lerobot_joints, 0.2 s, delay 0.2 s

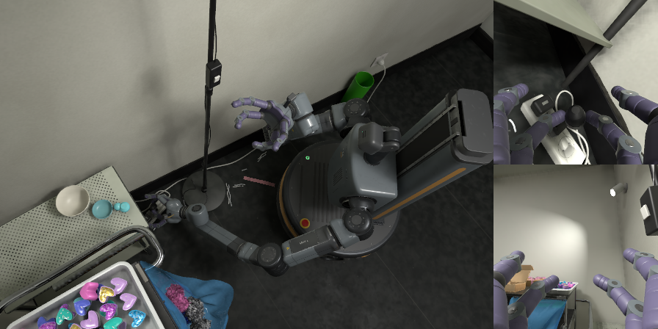R joints 59 -9 -29 125 13 -57 111, 530 104 1011, 58 66 47, 74 -67 4, 150, tips 22 -87 176, 22 82 176, -22 37 176, -22 -37 176. L joints 64 29 -106 57 -22 -23 -113, 911 151 144, 88 -13 -46, 16 -83 53, 126, tips 22 63 176, 22 -82 176, -22 -24 176, -22 24 177. Torso joints 9. Camera 600 606 1992, -6 -37 -93, -99 -10 11
{"right_j1.pos": 59.2, "right_j2.pos": -8.7, "right_j3.pos": -29.4, "right_j4.pos": 124.9, "right_j5.pos": 13.0, "right_j6.pos": -56.6, "right_j7.pos": 111.3, "right_grip.pos": 99, "right_thumb_x.pos": 22.1, "right_thumb_y.pos": -87.1, "right_thumb_z.pos": 175.7, "right_index_x.pos": 22.1, "right_index_y.pos": 81.9, "right_index_z.pos": 175.6, "right_middle_x.pos": -22.1, "right_middle_y.pos": 37.3, "right_middle_z.pos": 176.5, "right_ring_x.pos": -22.1, "right_ring_y.pos": -36.9, "right_ring_z.pos": 176.4, "left_j1.pos": 63.6, "left_j2.pos": 29.2, "left_j3.pos": -106.1, "left_j4.pos": 56.8, "left_j5.pos": -22.2, "left_j6.pos": -22.8, "left_j7.pos": -113.3, "left_grip.pos": 83, "left_thumb_x.pos": 22.1, "left_thumb_y.pos": 62.7, "left_thumb_z.pos": 175.9, "left_index_x.pos": 22.1, "left_index_y.pos": -82.0, "left_index_z.pos": 176.3, "left_middle_x.pos": -22.1, "left_middle_y.pos": -23.9, "left_middle_z.pos": 176.3, "left_ring_x.pos": -22.1, "left_ring_y.pos": 23.8, "left_ring_z.pos": 176.6, "t1.pos": 8.9}

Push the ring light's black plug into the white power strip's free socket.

{"right_j1.pos": 65.1, "right_j2.pos": -6.0, "right_j3.pos": -23.5, "right_j4.pos": 122.9, "right_j5.pos": 10.3, "right_j6.pos": -60.9, "right_j7.pos": 111.5, "right_grip.pos": 99, "right_thumb_x.pos": 22.1, "right_thumb_y.pos": -87.2, "right_thumb_z.pos": 175.7, "right_index_x.pos": 22.1, "right_index_y.pos": 82.0, "right_index_z.pos": 175.5, "right_middle_x.pos": -22.1, "right_middle_y.pos": 37.2, "right_middle_z.pos": 176.6, "right_ring_x.pos": -22.1, "right_ring_y.pos": -36.7, "right_ring_z.pos": 176.4, "left_j1.pos": 70.4, "left_j2.pos": 23.7, "left_j3.pos": -118.3, "left_j4.pos": 60.5, "left_j5.pos": -4.0, "left_j6.pos": -35.6, "left_j7.pos": -134.0, "left_grip.pos": 83, "left_thumb_x.pos": 22.1, "left_thumb_y.pos": 63.0, "left_thumb_z.pos": 175.8, "left_index_x.pos": 22.1, "left_index_y.pos": -81.5, "left_index_z.pos": 176.5, "left_middle_x.pos": -22.1, "left_middle_y.pos": -9.2, "left_middle_z.pos": 171.6, "left_ring_x.pos": -22.1, "left_ring_y.pos": 9.0, "left_ring_z.pos": 171.7, "t1.pos": 8.6}
